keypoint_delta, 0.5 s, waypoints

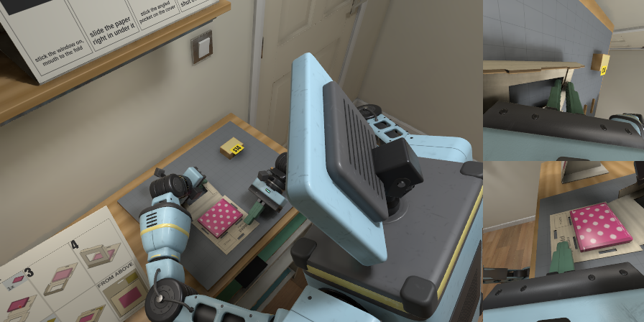R 48 960 581, -59 51 -62, -72 0 69, 0. L -105 950 712, 36 69 62, 60 -68 41, 11. Base. Camera 990, 2 76 65, 100 -3 0

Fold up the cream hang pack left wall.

R499509500504505502504506502 L508483504514488511463535471 B500500500
